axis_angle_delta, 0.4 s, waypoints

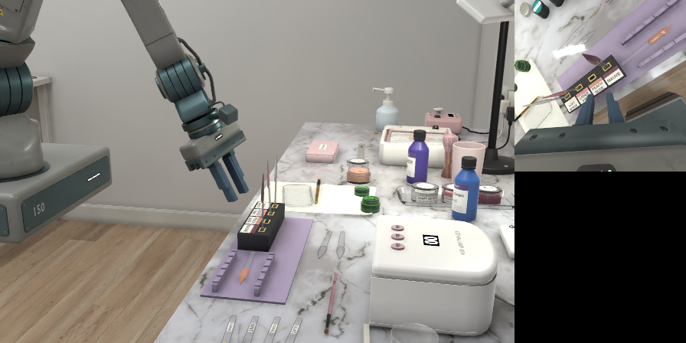R 497 54 95, 40 10 -91, -44 -85 -29, 20. Base. Camera 783 -959 440, -23 93 -28, 97 23 -1

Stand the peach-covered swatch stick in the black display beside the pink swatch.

position: 0.4 -5.9 -1.0; rotation: 0.53 0.61 -0.59 26.8
base: 0.0 0.0 0.0
